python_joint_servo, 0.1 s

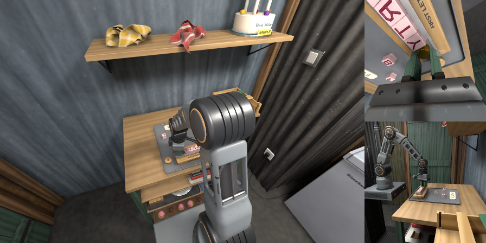R joints -1 17 123 0 40 113, 433 5 921, 1 0 -100, -93 37 -1, 21. Torso joints 489. Base. Camera 19 138 1523, 69 -25 -67, -34 -94 0
arm.servo_j([-0.013, 0.294, 2.142, -0.002, 0.698, 1.964])
arm.gripper.move(0.021)
torso.move(0.489)
base.move(0.000, 0.000, 0.000)

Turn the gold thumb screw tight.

arm.servo_j([-0.006, 0.298, 2.136, 0.004, 0.697, 2.125])
arm.gripper.move(0.015)
